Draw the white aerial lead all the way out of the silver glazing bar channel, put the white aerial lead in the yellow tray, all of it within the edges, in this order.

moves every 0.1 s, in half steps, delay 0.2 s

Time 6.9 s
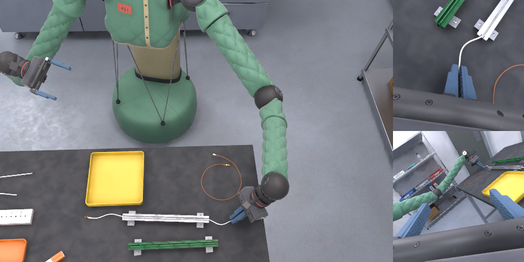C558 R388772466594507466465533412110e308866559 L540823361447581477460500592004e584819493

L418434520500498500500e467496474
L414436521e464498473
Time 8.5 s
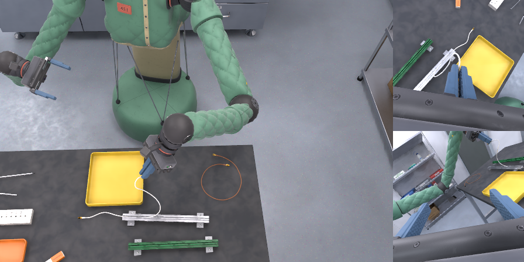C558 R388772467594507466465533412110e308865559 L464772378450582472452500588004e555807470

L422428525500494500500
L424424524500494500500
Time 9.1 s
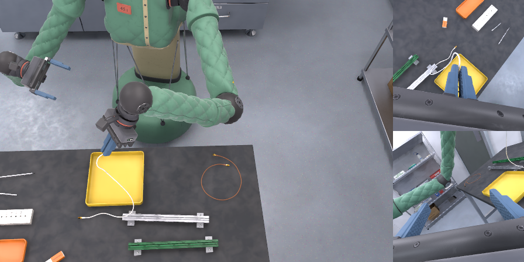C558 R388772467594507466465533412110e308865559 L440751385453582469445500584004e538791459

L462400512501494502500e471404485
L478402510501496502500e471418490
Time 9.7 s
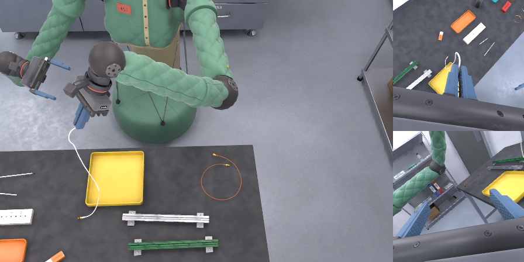C558 R388772467594507466465533412110e308866559 L427718388455582466440500580004e529762455

L503460501498500501500
L504472500
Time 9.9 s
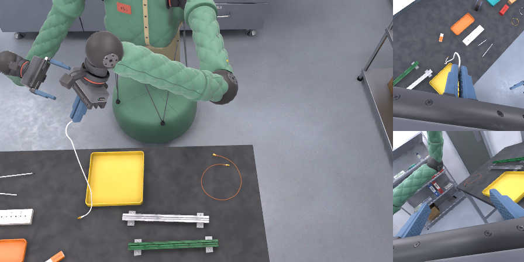C558 R388772467594507466465533412110e308865559 L426712389455583466440500580004e528755455

L505478502
L503482503
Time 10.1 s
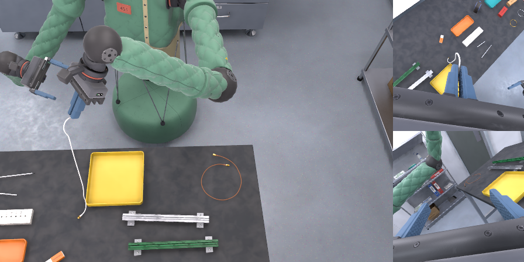C558 R388772467594507466465533412110e308865559 L426708389455582466440500580004e527751455

L501484504
L501486504
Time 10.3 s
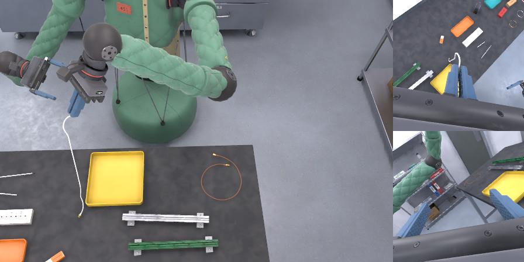C558 R388772467594507466465533412110e308865559 L427706389455582465440500580004e527750455

L503484501e503480503
L504474500e507466506
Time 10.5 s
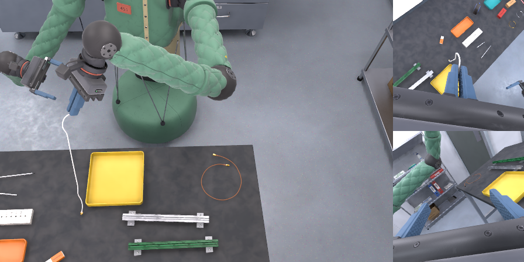C558 R388772467594507466465533412110e308865559 L426705389455582465440500580004e526749455

L505462502e498464505
L501458504
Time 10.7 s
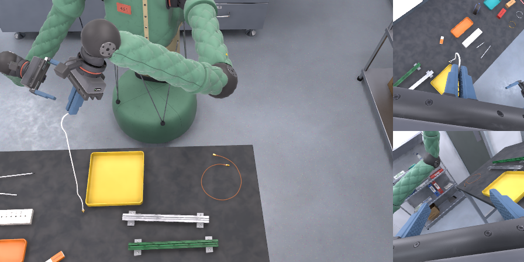C558 R388772467594507466465533412110e308865559 L426704388455582465439501580004e527746456

L501454504
L503462503
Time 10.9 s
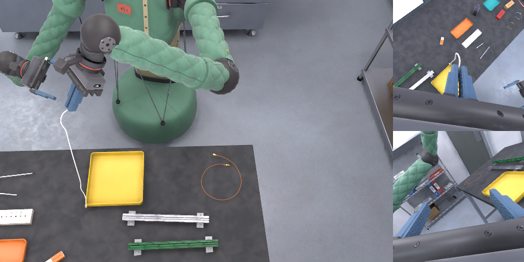C558 R388772467594507466465533412110e307866559 L427699388455582465440500580004e528742456

L503472501
L503484501
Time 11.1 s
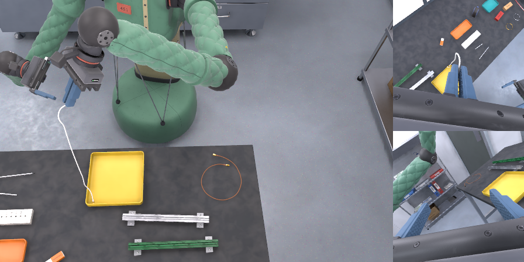C558 R388772467594507466465533412110e308865559 L426695389455582465440500580004e526738457

hold
hold
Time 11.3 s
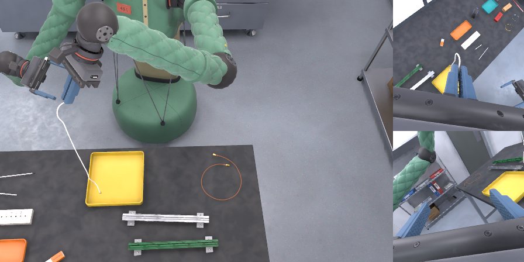C558 R388772467594507466465533412110e308865559 L426693389455582465440500580004e526736457

hold
hold
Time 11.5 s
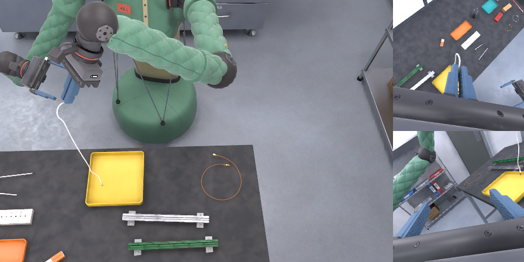C558 R388772467594507466465533412110e308865559 L426692388455582465440500580004e525735457

hold
L506498504
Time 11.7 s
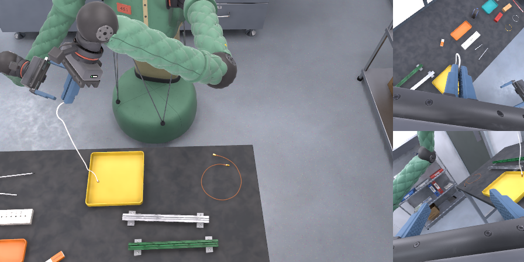C558 R388772467594507466465533412110e308865559 L426692388455582465440500580004e525735457

hold
hold
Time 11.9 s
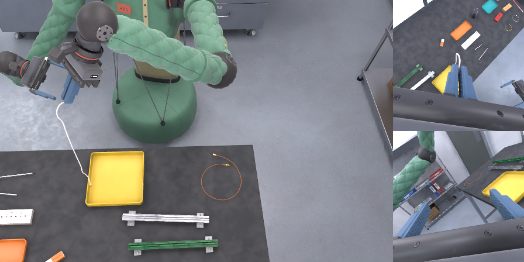C558 R388772467594507466465533412110e308865559 L426692389455582465440500580004e525735457

hold
hold
